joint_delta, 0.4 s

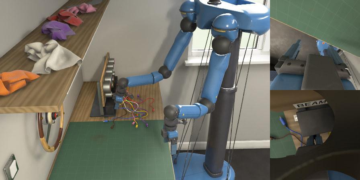R joints -5 22 71 -13 -80 20, 621 -218 907, 24 -20 -95, -26 -96 14, 11. L joints 25 9 105 0 -114 -25, 440 386 982, 0 0 -100, 0 -100 0, 94. Torso joints 801. Base. Camera 886 1445 1958, -21 -85 -48, -97 26 -3

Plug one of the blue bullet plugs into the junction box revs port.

R500500501500499500516 B500500500
